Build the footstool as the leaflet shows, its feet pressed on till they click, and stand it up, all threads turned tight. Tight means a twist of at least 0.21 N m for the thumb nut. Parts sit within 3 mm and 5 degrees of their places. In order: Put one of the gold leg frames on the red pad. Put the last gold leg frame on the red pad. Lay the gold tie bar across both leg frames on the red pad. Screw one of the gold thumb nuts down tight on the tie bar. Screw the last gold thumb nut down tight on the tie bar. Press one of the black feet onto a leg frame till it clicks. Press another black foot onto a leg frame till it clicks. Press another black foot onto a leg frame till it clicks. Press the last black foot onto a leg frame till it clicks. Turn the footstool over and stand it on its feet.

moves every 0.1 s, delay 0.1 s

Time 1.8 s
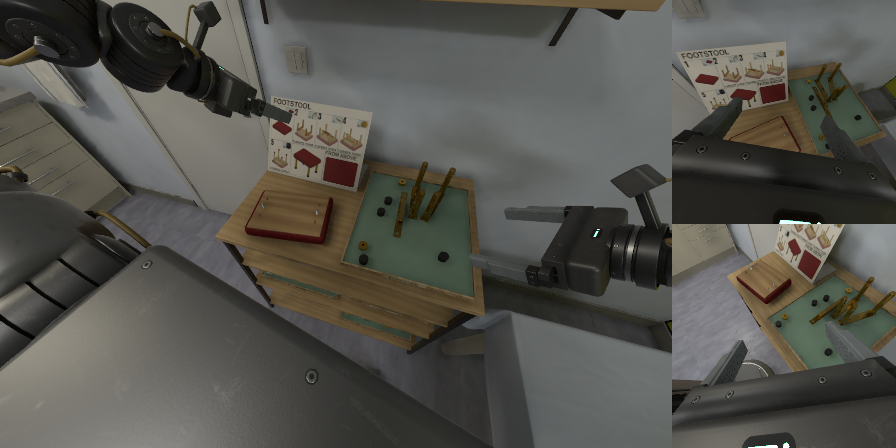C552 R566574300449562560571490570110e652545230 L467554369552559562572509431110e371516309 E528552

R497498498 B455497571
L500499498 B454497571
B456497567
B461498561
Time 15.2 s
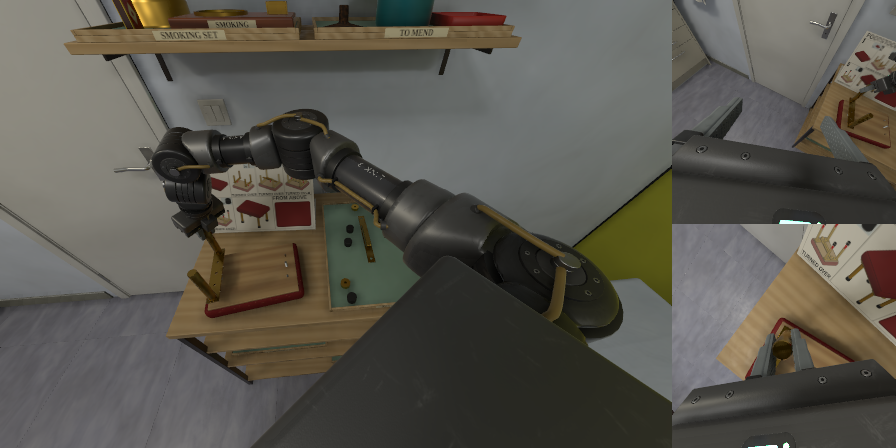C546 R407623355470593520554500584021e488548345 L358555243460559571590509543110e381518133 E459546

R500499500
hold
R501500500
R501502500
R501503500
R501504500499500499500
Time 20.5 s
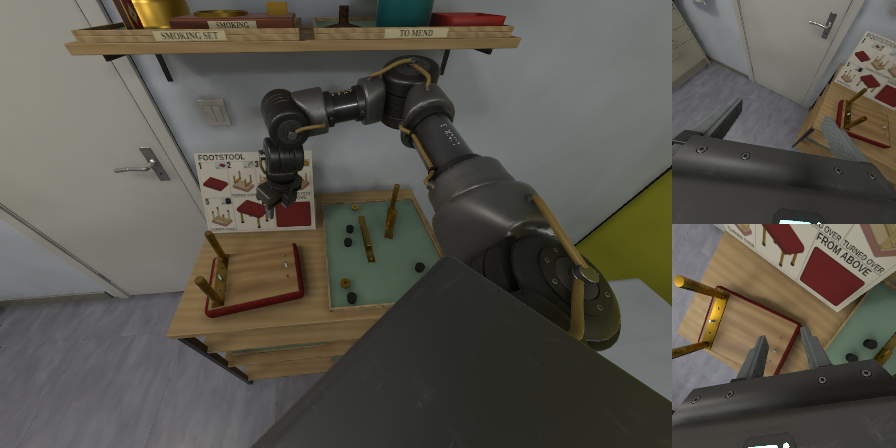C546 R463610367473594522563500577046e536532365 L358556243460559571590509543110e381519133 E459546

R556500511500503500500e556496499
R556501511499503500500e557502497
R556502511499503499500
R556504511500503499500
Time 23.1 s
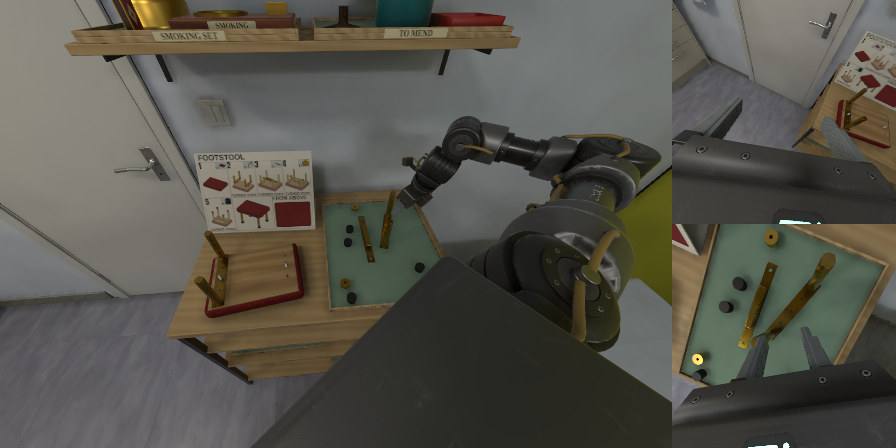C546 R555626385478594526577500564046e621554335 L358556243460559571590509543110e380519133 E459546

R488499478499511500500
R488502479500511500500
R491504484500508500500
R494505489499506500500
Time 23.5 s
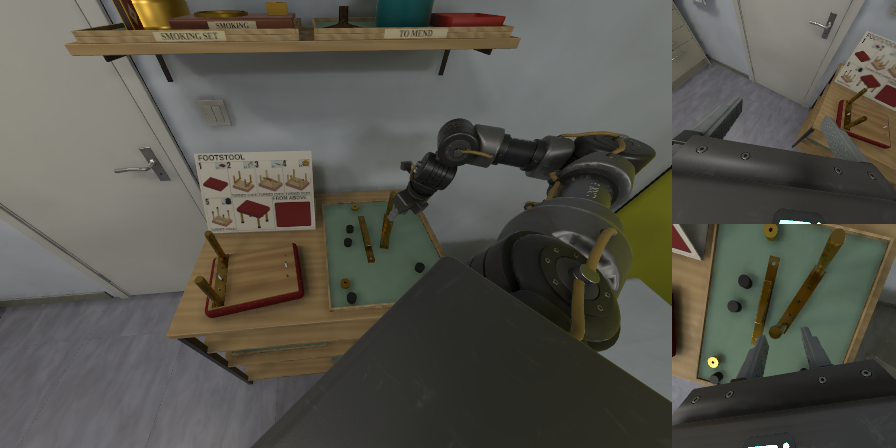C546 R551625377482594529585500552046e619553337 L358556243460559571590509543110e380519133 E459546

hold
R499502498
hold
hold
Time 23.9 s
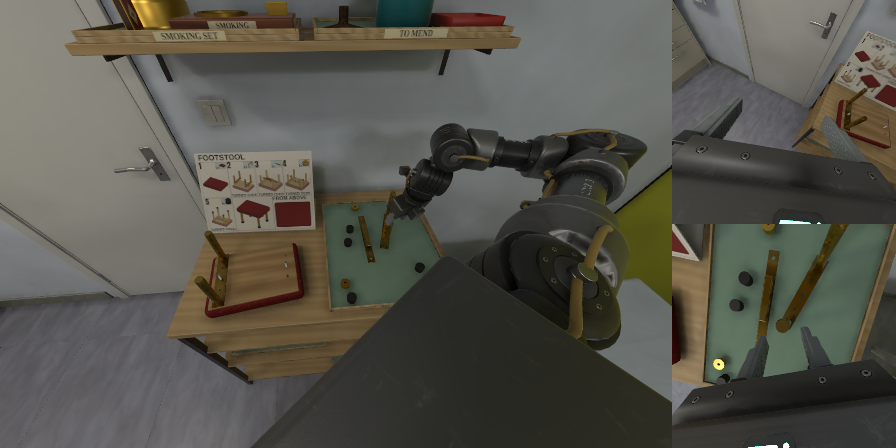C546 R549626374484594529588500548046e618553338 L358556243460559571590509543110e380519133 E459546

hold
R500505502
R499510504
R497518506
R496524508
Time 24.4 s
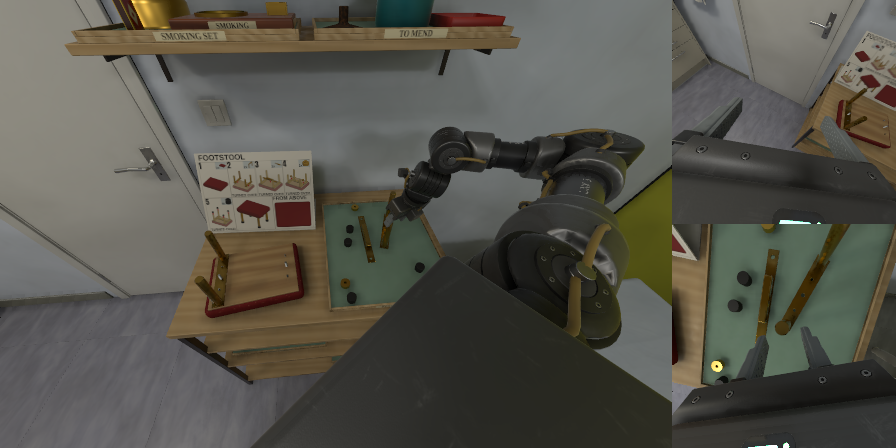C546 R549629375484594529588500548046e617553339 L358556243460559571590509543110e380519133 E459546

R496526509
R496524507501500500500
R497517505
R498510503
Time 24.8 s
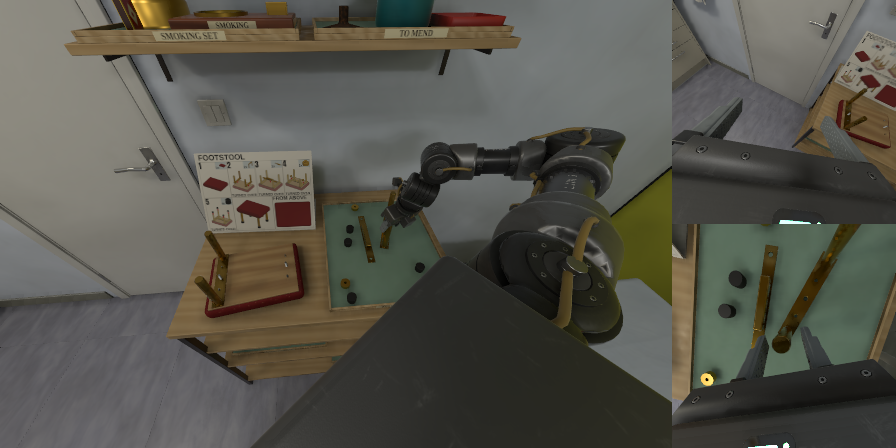C546 R547639378484594529588500548046e614553342 L358556243460559571590509543110e380519133 E459546

R499504501
hold
R500500500
R500500500500500500460
R501500500500500500460
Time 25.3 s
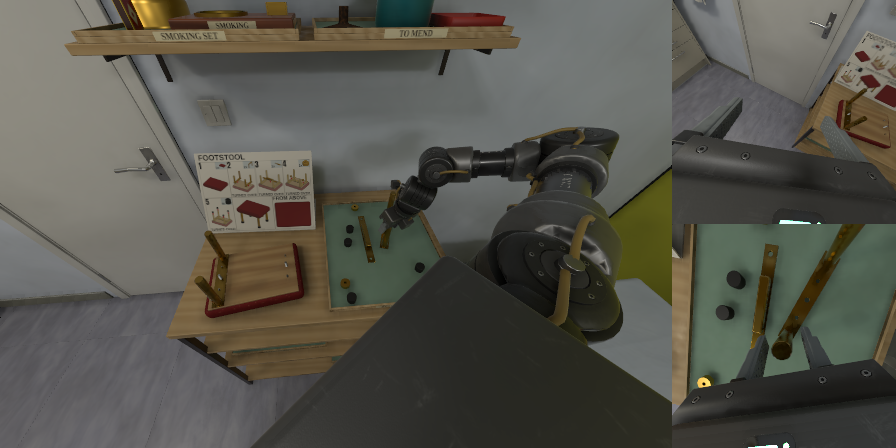C546 R547641379484594530588500548046e613554343 L358556243460559571590509543110e380519133 E459546

R500500500500500500460
R500500500500500500460
R500500500500500500471
hold
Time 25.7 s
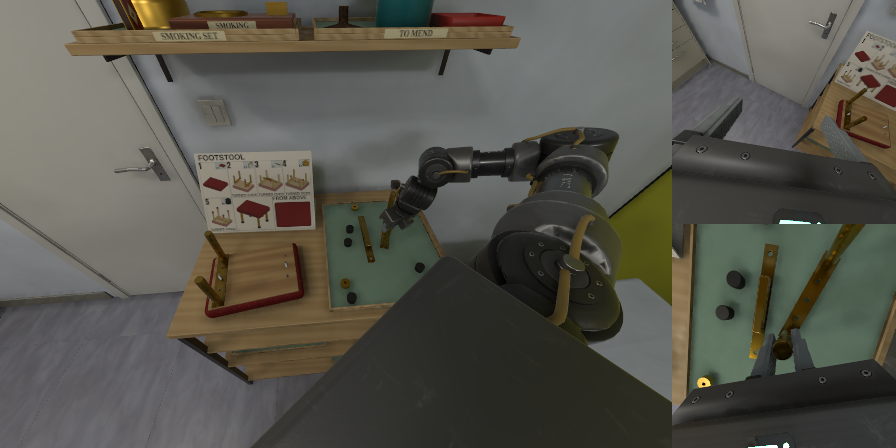C546 R547641379484594530588500548021e613554343 L358556243460559571590509543110e380519133 E459546

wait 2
R500497500
R499493500
R496488500500499500500
R491484498
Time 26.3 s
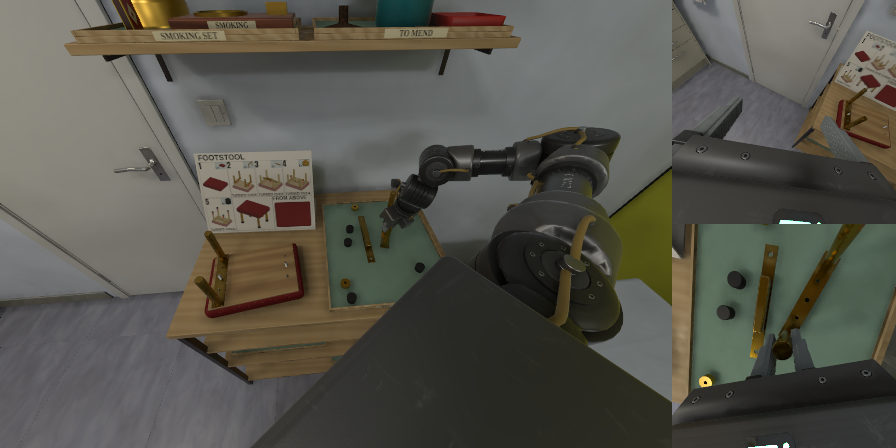C546 R546640378484594529588500548021e613554342 L358556243460559571590509543110e380519133 E459546

R481481496501497500500
R471482494501496499500
R459486493501494500500e468487526 Le500501500
R451490492501493500500
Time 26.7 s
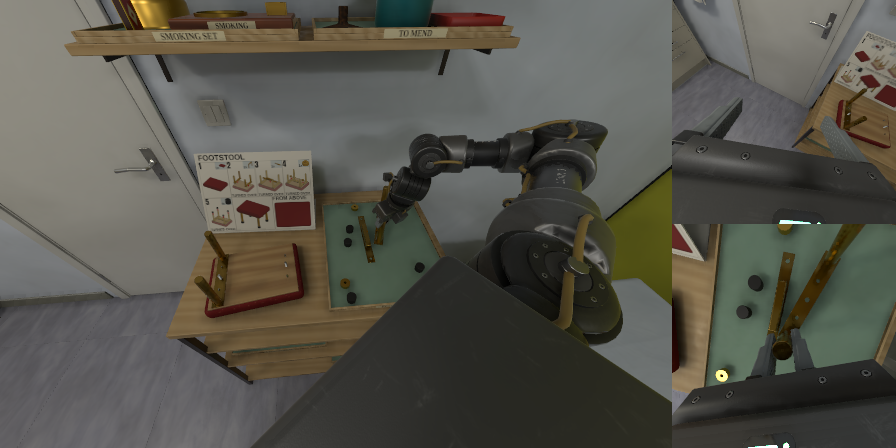C546 R538633377483594528586500551021e608552347 L358555243460559571590509543110e380519133 E459546

R447491491501492500500
R444493488501492500500
R445493488501492500500
R446492487501492500500e445487521
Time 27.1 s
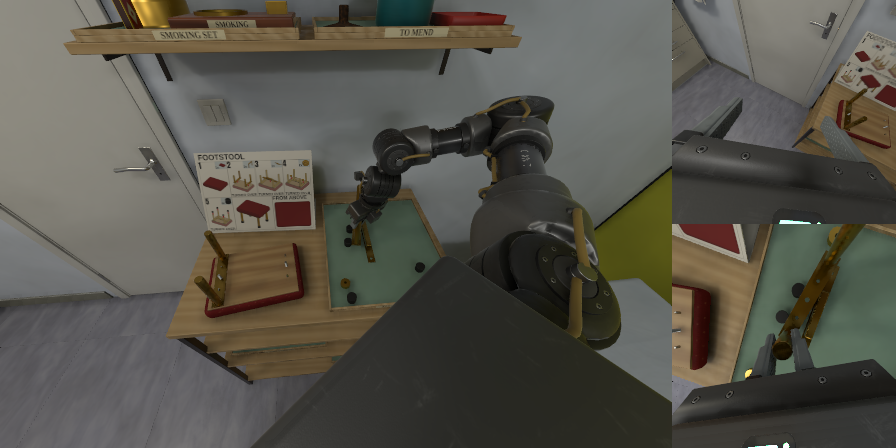C546 R516630372480594527580500560021e590546358 L358555243460559570590509543110e381518133 E459546

R449491483501492500500e446487517
R452491477501492500500e448488513
R456490470500492501500e448488508
R461490464500492500500e449486505
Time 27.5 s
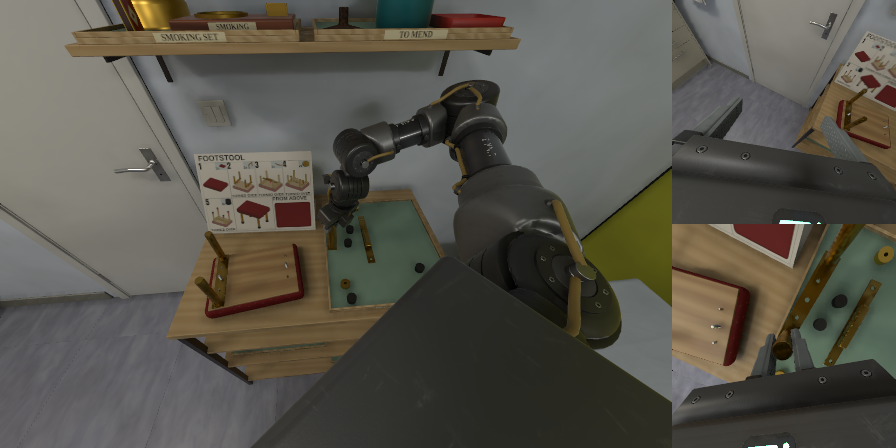C546 R496628365478594524573499569021e568541365 L358556243460559570590509543110e380519133 E459546

R464487460501492500500e449485503
R465487457501492500500e446485500
R466489457501492500500e444486496
R465489457500492501500e443485491
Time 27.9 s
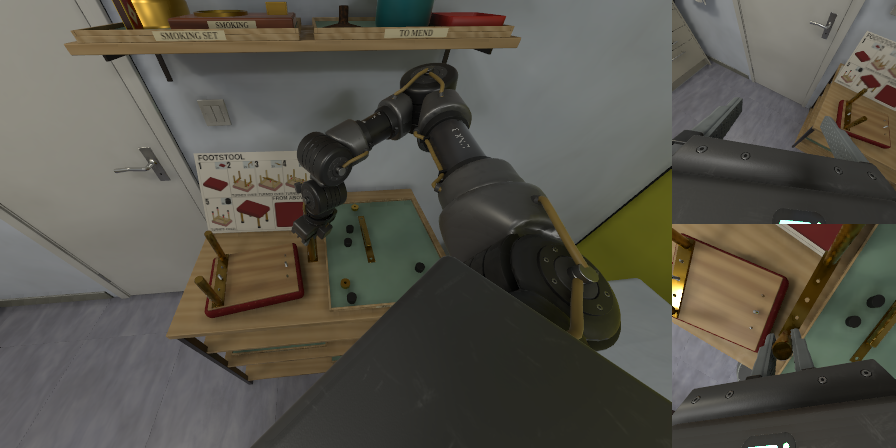C546 R481623348475594522565499576021e546535366 L358555243460559571590509543110e380518133 E459546

R468492461500493501500e448487489
R473496466500494500500
R481501474501495500500
R487504483
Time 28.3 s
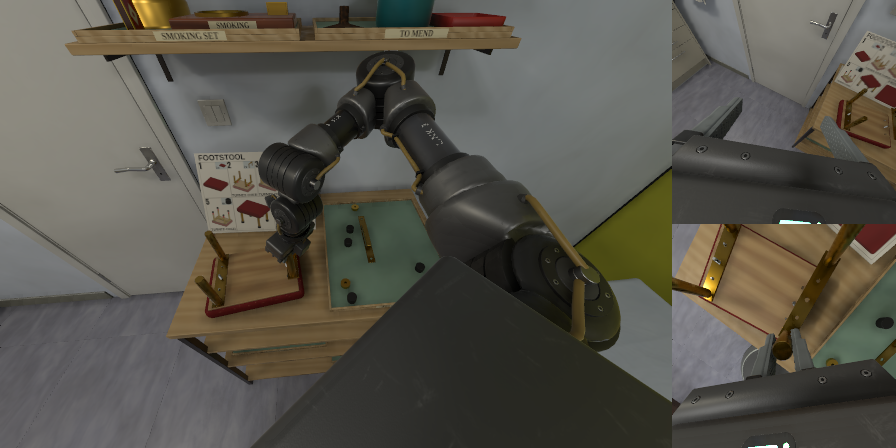C546 R469621333473594519557500582021e525531363 L358556243460559571590509543110e381519133 E459546

R493506491
R497505497
R501503500
hold
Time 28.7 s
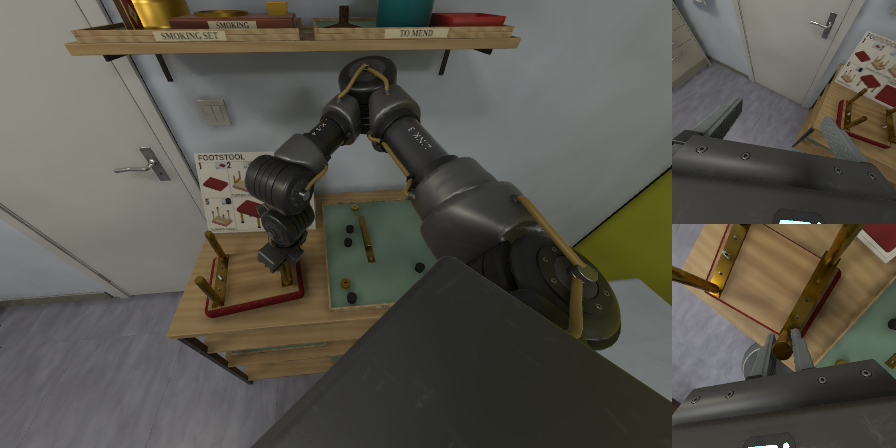C546 R466623329473594519556500583021e517532360 L358556243460559571590509543110e381519133 E459546

hold
R500499500
hold
R500500500
R500501501
R500503501501499501500
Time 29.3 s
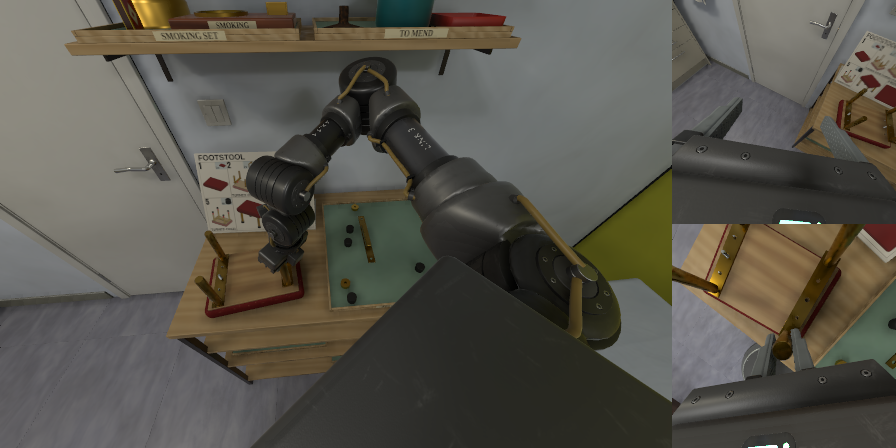C546 R466623329473594519556500583021e517533361 L358556243460559571590509543110e380519133 E459546

R500504501
R500505500
R500505500
R500505500
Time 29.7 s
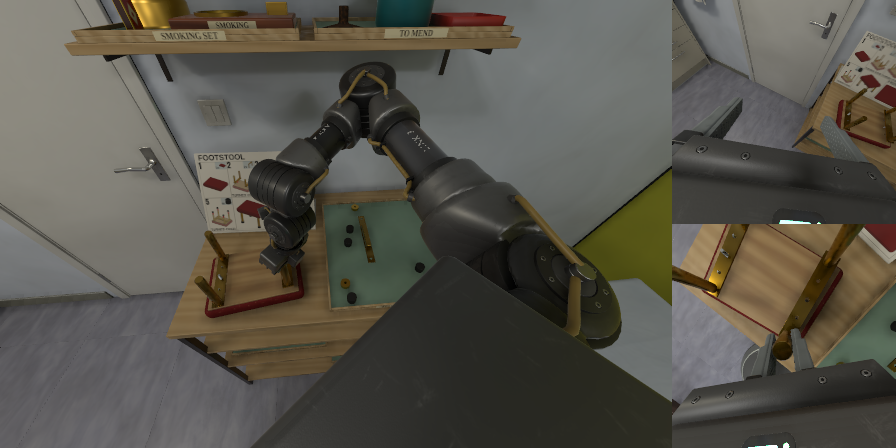C546 R466625330472594519555500583021e517535361 L358556243460559571590509543110e380519133 E459546

R500504500
R500504500
R500505500
R501505500
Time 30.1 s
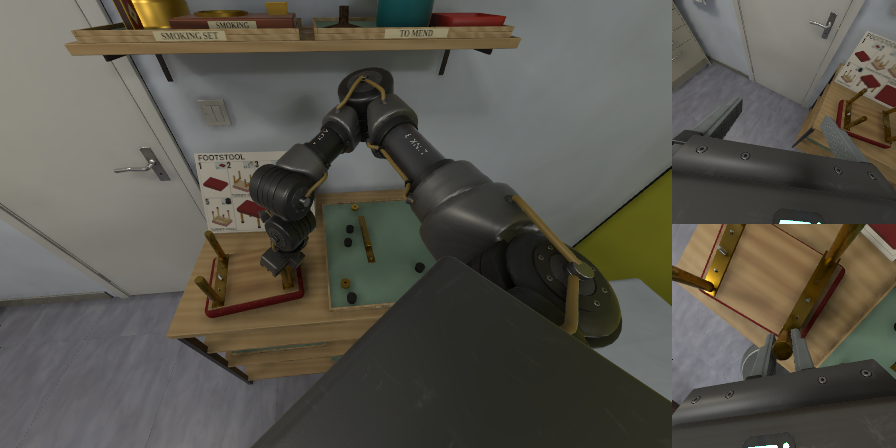C546 R466627330472594519555500583021e517537361 L358556243460559571590509543110e380519133 E459546

R501505500
R500505500
R500505500
R500504500
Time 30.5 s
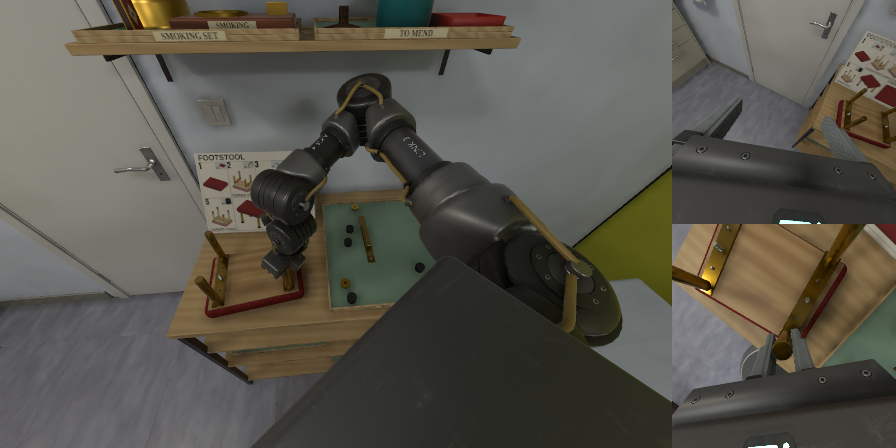C546 R466630330472594519555500583021e517539362 L358556243460559571590509543110e380519133 E459546

R500504500
R500503500
R500499500
hold
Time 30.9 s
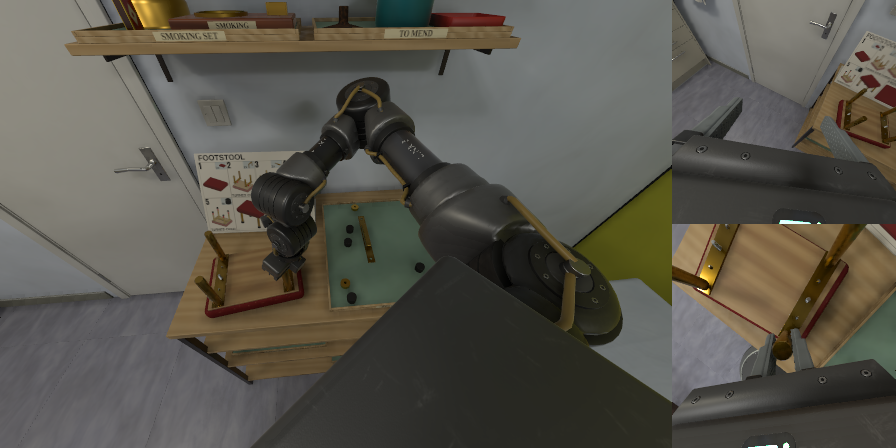C546 R466631330472594519555500583021e517541362 L358556243460559571590509543110e380519133 E459546

hold
hold
hold
hold
R500499500501500500519
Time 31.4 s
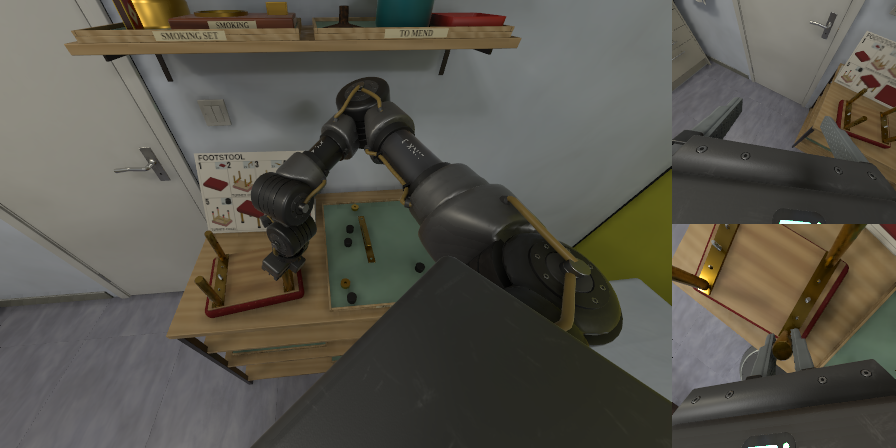C546 R466631330472594519555500583021e517540362 L358556243460559571590509543110e380519133 E459546

R500500500500500500500
hold
hold
hold
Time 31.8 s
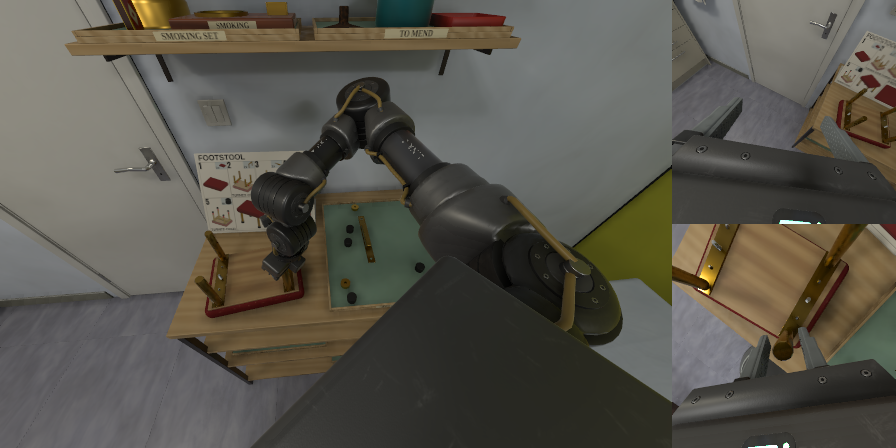C546 R466631330472594519555500583040e517540362 L358556243460559571590509543110e380519133 E459546

hold
R501497500
R501492500500501500504
R500485500e500479497
R500478500e500467494
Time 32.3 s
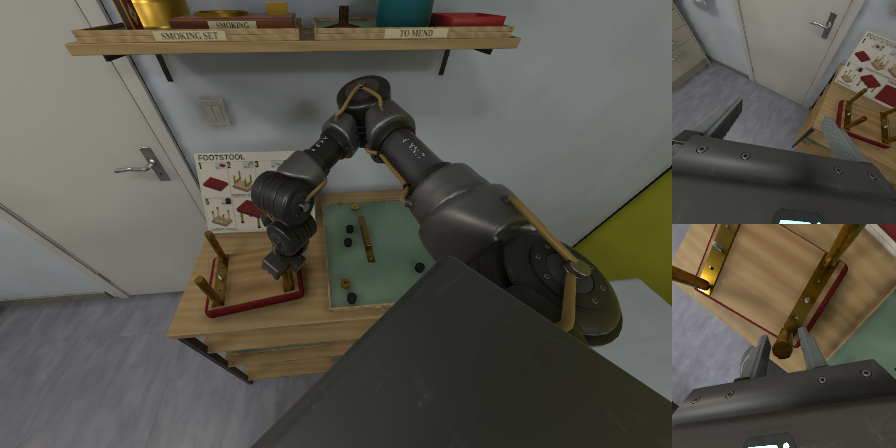C546 R466630330472594519556500583040e517539362 L358556243460559571590509543110e380519133 E459546

R502470501500502500500
R506466504500505500500
R514469511500508500500
R523476518500511500500
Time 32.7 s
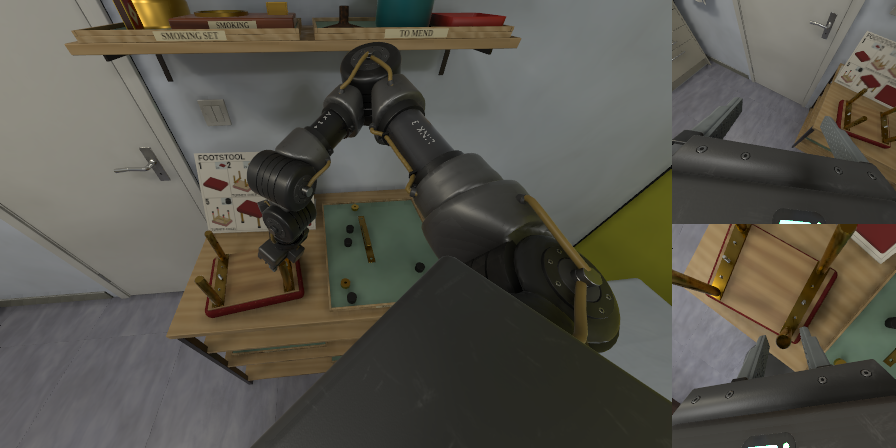C546 R467619330472594520558500581044e519526360 L358556243460559571590509543110e381519133 E459546

R534485526500513500500
R542493532500515499500e546487505
R547498536500516499500e551487503
R549499536500516500500e557496503
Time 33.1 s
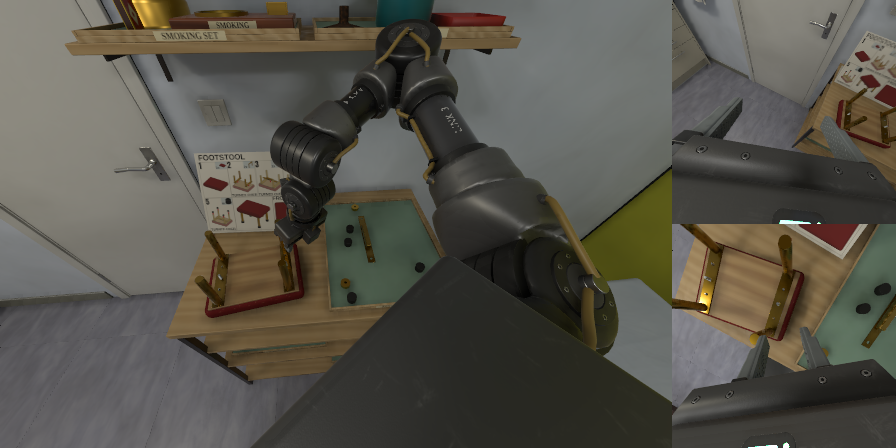C546 R479612340476594524572500570044e534520361 L358556243460559571590509543110e380519133 E459546

R549501535500516500500e560507504
R548505536500516500500e558514502
R546511535500516500500
R543518532501515500500
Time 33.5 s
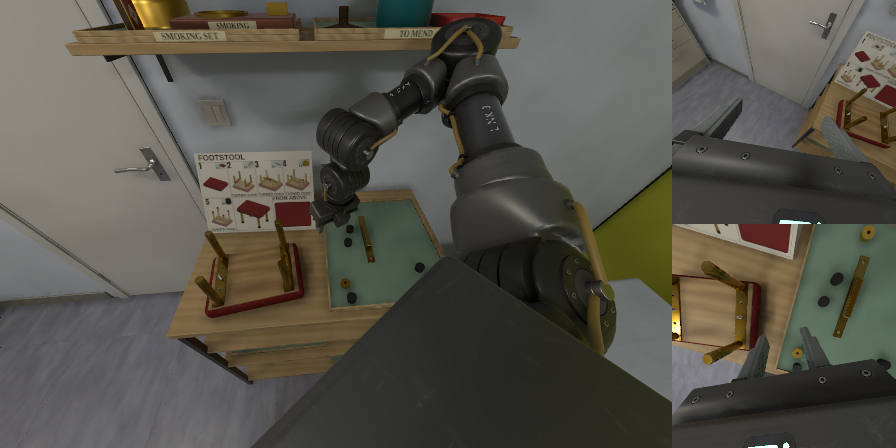C546 R499613355482594529586500552044e558521363 L358556243460559571590509543110e380519133 E459546

R540527530501515499500
R538533528500516499500
R537536528500516500500
R537536527500515500500
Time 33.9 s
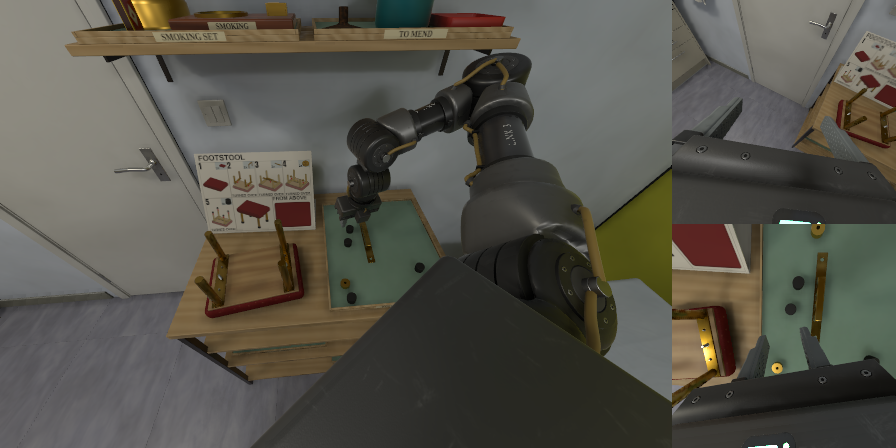C546 R515623367489594532595500532044e575533362 L358556243460559571590509543110e380519133 E459546

R533532523501513500500
R527527519501511500500e521525494
R519519514501508500500
R511512508500505500500
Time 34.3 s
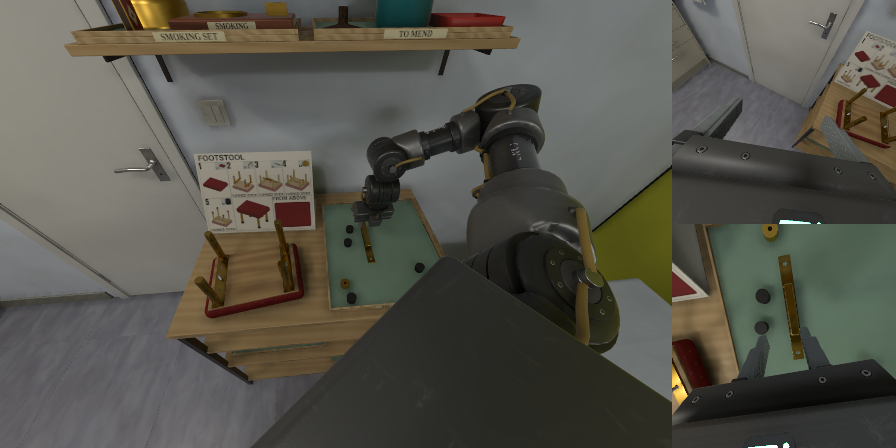C546 R529636377496594534599500513044e585544360 L358556243460559571590509543110e380519133 E459546

R504505504
hold
hold
R500499500
